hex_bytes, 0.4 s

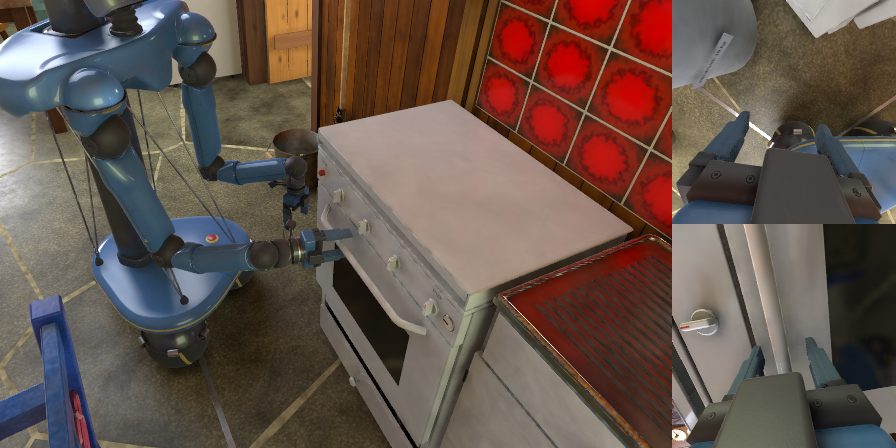R 63 911 990, 95 5 30, -5 100 -2, 60. L -96 1166 1393, 0 100 0, -51 0 -86, 94. Camera 1564, 3 65 76, 100 -4 0

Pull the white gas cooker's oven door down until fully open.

7FF8087FF8008008005C97FF80198F800800800000
